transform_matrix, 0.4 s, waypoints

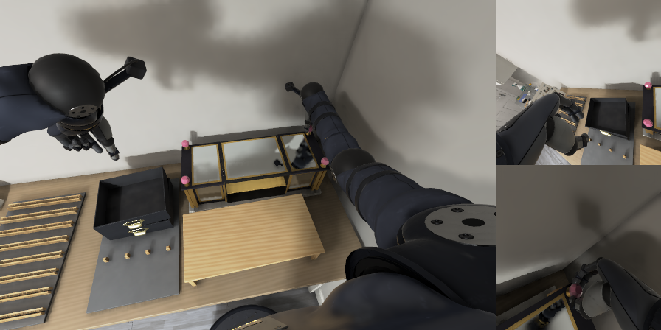R 625 -550 204, -2 10 -99, 30 -95 -11, 19, tips 14 31 124, 24 65 125, 6 65 124, -10 41 57, -21 41 52. L 531 101 475, 0 0 -100, -87 -50 0, 29, tips 15 -25 124, 24 -68 125, 7 -69 125, -10 -40 66, -21 -39 60. Base. Head -25 52. Camera 119 -32 826, 56 -26 -79, -43 -90 0
right matrix: 0.952 0.304 -0.022 0.625 0.305 -0.947 0.104 -0.550 0.011 -0.106 -0.994 0.204; gripper: 0.019; thumb: 0.014 0.031 0.124; index: 0.024 0.065 0.125; middle: 0.006 0.065 0.124; ring: -0.010 0.041 0.057; little: -0.021 0.041 0.052
left matrix: 0.502 -0.865 -0.004 0.531 -0.865 -0.502 0.005 0.101 -0.006 0.001 -1.000 0.475; gripper: 0.029; thumb: 0.015 -0.025 0.124; index: 0.024 -0.068 0.125; middle: 0.007 -0.069 0.125; ring: -0.010 -0.040 0.066; little: -0.021 -0.039 0.060
base: 0.000 0.000 0.000
head: -0.442 0.907

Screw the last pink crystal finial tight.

right matrix: 0.979 0.202 -0.023 0.625 0.204 -0.974 0.102 -0.551 -0.001 -0.105 -0.994 0.205; gripper: 0.004; thumb: 0.019 0.055 0.115; index: 0.021 0.053 0.121; middle: 0.006 0.054 0.120; ring: -0.011 0.042 0.056
left matrix: 0.501 -0.865 -0.004 0.530 -0.865 -0.501 0.005 0.101 -0.006 0.001 -1.000 0.475; index: 0.023 -0.068 0.125; middle: 0.006 -0.068 0.125; ring: -0.010 -0.040 0.065
